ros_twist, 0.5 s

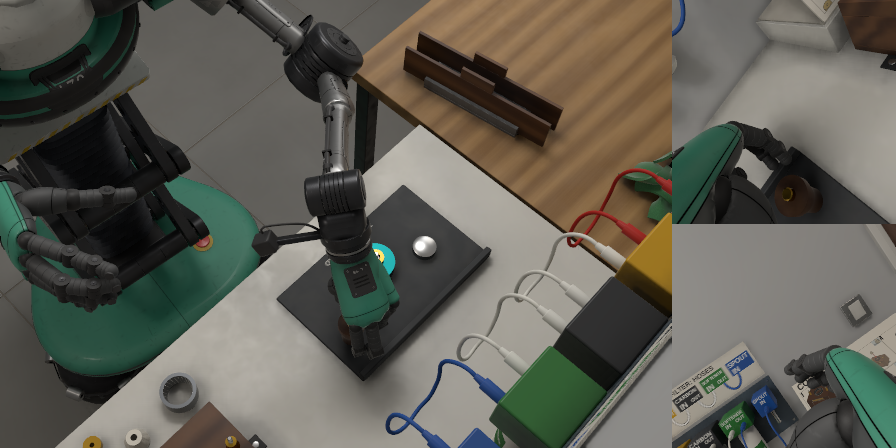R 512 -99 412, 63 77 -12, 76 -56 33, 96, tips 15 -12 123, 21 106 124, 4 106 125, -13 107 122, -28 104 102. L 625 116 63, -7 3 -100, -96 27 8, 65, tips 15 -7 124, 24 -85 126, 6 -89 125, -10 -41 66, -22 -39 59. Base. Camera 946 -171 1128, -37 30 -88, 63 78 0

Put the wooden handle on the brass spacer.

right_twist: {linear: {x: 0.000, y: 0.000, z: 0.000}, angular: {x: 0.00, y: 0.00, z: 0.00}}
right_gripper: {position: 0.096}
right_thumb: {thumb_x: 0.000, thumb_y: 0.000, thumb_z: 0.000}
right_index: {index_x: 0.000, index_y: 0.000, index_z: 0.000}
right_middle: {middle_x: 0.000, middle_y: 0.000, middle_z: 0.000}
right_ring: {ring_x: 0.000, ring_y: 0.000, ring_z: 0.000}
right_little: {little_x: 0.000, little_y: 0.000, little_z: 0.000}
left_twist: {linear: {x: 0.000, y: -0.001, z: -0.008}, angular: {x: 0.00, y: 0.00, z: 0.00}}
left_gripper: {position: 0.053}
left_thumb: {thumb_x: 0.000, thumb_y: -0.009, thumb_z: 0.000}
left_index: {index_x: 0.000, index_y: -0.001, index_z: 0.000}
left_middle: {middle_x: 0.000, middle_y: 0.006, middle_z: 0.000}
left_ring: {ring_x: 0.000, ring_y: 0.000, ring_z: 0.000}
left_little: {little_x: 0.000, little_y: 0.000, little_z: 0.000}
cmd_vel: {linear: {x: 0.000, y: 0.000}, angular: {z: 0.000}}
